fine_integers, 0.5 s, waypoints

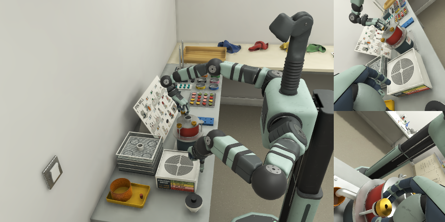R 528 -297 212, 0 1 -100, -92 39 0, 35, tips 13 15 104, 20 63 105, 6 63 105, -9 34 55. L 389 197 293, 0 0 -100, -49 87 0, 41, tips 13 -2 104, 12 -76 106, 5 -37 63, -8 -34 56. Base. Camera 303 1048 1118, 19 -81 -55, -98 -20 -5
52821,-29723,21174,-17290,26148,75,3509,1267,1527,10444,2004,6297,10525,552,6294,10538,-868,3403,5507,38923,19742,29321,7937,-30392,9,4123,1294,-235,10444,1248,-7578,10555,509,-3660,6253,-838,-3398,5553,0,0,0

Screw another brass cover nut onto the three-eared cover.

52980,-29763,21318,-27015,16144,40,3509,1279,1495,10446,2001,6351,10523,554,6279,10536,-870,3399,5479,38893,19830,29342,7937,-30389,28,4107,1257,-249,10400,1259,-7527,10558,509,-3661,6320,-839,-3396,5484,1,-4,2
